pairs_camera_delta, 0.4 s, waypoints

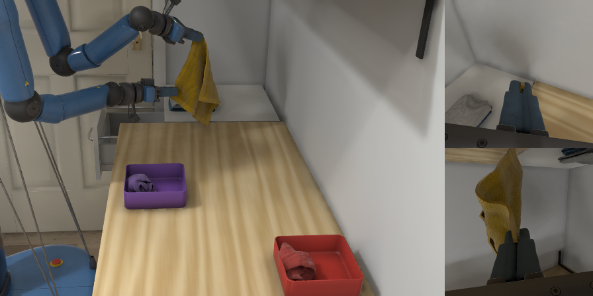R -167 -191 1873, 81 -10 57, -58 -23 78, 6. L -81 -367 1824, 73 10 67, 50 60 -63, 3. Base. Camera 1590, 3 -90 -43

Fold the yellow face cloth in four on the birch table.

R: position x=-2 y=+7 z=-35 rotation rx=-8.3 ry=-4.4 rz=-1.6 grip=-5 | L: position x=-12 y=+2 z=+1 rotation rx=-10.1 ry=-5.2 rz=-3.7 grip=-2 | base forward=+0 left=+0 turn_left=+0.0
